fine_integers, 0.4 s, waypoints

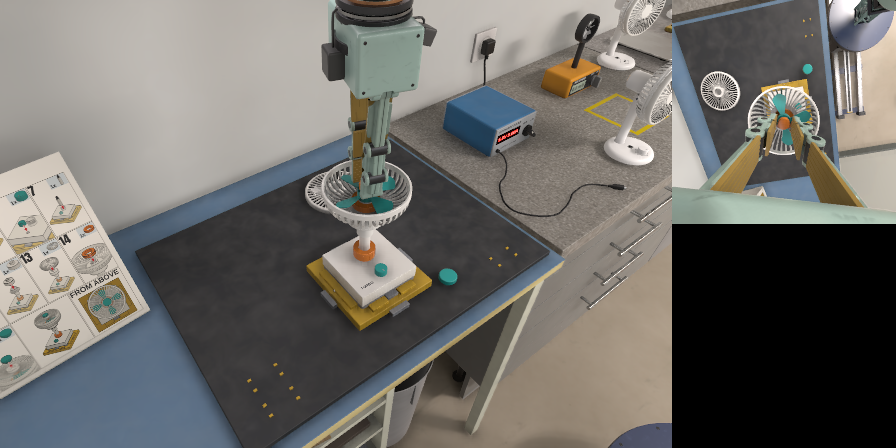R 493 -682 243, 0 0 -100, 30 95 0, 30. Camera 850 -235 689, -40 -60 -69, -82 57 -2
49314,-68164,24318,4840,30994,-45,2982

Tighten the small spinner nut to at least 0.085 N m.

49313,-68186,24259,-5724,30903,-20,2982
